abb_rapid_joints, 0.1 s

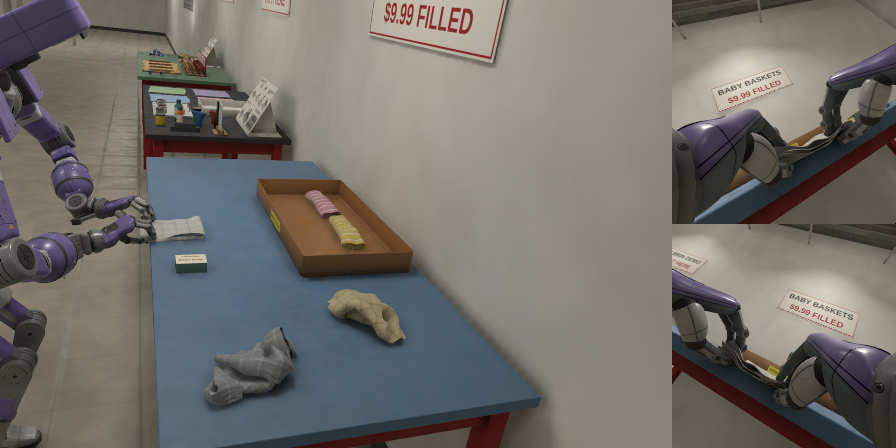R joints 46 37 -79 110 -80 -57 113, 442 -4 9, 78 34 -53, 52 13 84, 9, tips 15 34 124, 21 58 125, 4 58 125, -13 59 122. L joints 55 54 -89 112 -84 -59 130, 443 96 9, 77 -36 -53, -51 16 -85, 4, tips 17 -39 122, 20 -57 124, 4 -60 124, -13 -58 122. Torso joints 403. Base. Camera 427 -1517 694, 34 86 -37, 94 -32 12
T_ROB_R: MoveAbsJ [46.0,37.2,-78.9,109.7,-80.1,-56.6,113.3], vmax, fine, tool0;
T_ROB_R: g_MoveTo 9.0;
T_ROB_R: Set_thumb [15.0,34.0,124.1];
T_ROB_R: Set_index [21.1,57.9,125.4];
T_ROB_R: Set_middle [4.2,58.1,125.3];
T_ROB_R: Set_ring [-12.9,58.7,121.9];
T_ROB_L: MoveAbsJ [55.2,53.7,-89.4,112.1,-84.1,-59.2,130.0], vmax, fine, tool0;
T_ROB_L: g_MoveTo 4.2;
T_ROB_L: Set_thumb [16.6,-39.4,121.5];
T_ROB_L: Set_index [20.4,-57.3,123.9];
T_ROB_L: Set_middle [4.2,-60.0,123.6];
T_ROB_L: Set_ring [-12.5,-58.2,121.9];
Set_torso [402.6];
Set_base [0.0,0.0,0.0];

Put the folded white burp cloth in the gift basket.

T_ROB_R: MoveAbsJ [46.0,37.5,-78.6,110.9,-78.1,-56.2,111.5], vmax, fine, tool0;
T_ROB_R: g_MoveTo 5.0;
T_ROB_R: Set_thumb [14.9,36.9,124.1];
T_ROB_R: Set_index [21.1,56.1,125.4];
T_ROB_R: Set_middle [4.2,56.7,125.2];
T_ROB_R: Set_ring [-12.9,53.7,121.9];
T_ROB_L: MoveAbsJ [55.3,54.1,-89.2,113.2,-82.7,-58.6,129.2], vmax, fine, tool0;
T_ROB_L: g_MoveTo 4.1;
T_ROB_L: Set_thumb [15.6,-37.4,122.5];
T_ROB_L: Set_index [20.4,-56.3,123.9];
T_ROB_L: Set_middle [4.2,-61.0,124.6];
T_ROB_L: Set_ring [-12.5,-56.2,121.9];
Set_base [0.1,0.0,0.0];
